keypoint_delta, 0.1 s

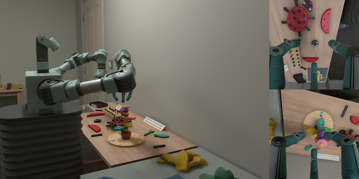R -68 280 1328, 0 100 0, -14 0 99, 53, tips 0 -34 146, 30 17 146, -30 17 146. L -229 283 1670, 0 100 0, -53 0 -85, 81, tips 0 48 147, 42 -24 146, -42 -24 147. Base. Camera 549, 0 17 99, 100 -1 0

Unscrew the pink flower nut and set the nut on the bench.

R509508525485500507513500495t500504499i494497499m506497499 L500500500497500496502500504t500500500i500500500m500500500 B500500500
